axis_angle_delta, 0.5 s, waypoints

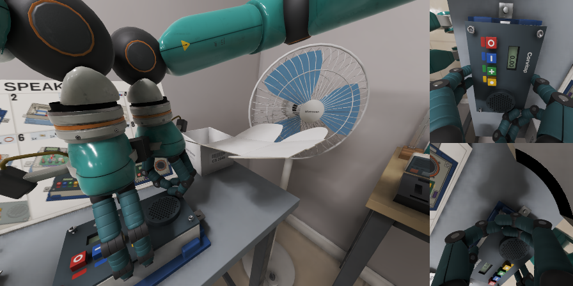R 403 -177 53, -1 -9 -100, -90 -43 5, 0, tips 0 -7 129, 12 -1 128, -12 9 131. L 370 -88 57, -1 -2 -100, 98 -18 -1, 97, tips 0 59 145, 12 -55 147, -12 -55 146. Base. Head -46 22. Camera 173 -67 254, 64 -67 -37, -72 -69 0

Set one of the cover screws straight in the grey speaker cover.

right position: -0.1 -0.7 0.2; rotation: -0.99 0.04 0.09 0.6; thumb: 0.0 1.7 -1.2; index: 0.0 -0.7 -0.6; middle: 0.0 -1.8 -1.1
left position: 0.0 0.0 -0.1; rotation: -0.04 0.86 0.51 0.3; gripper: 8.2; thumb: 0.0 -4.6 -0.6; index: 0.0 3.7 -0.2; middle: 0.0 3.2 -0.2
base: 0.0 0.0 0.0
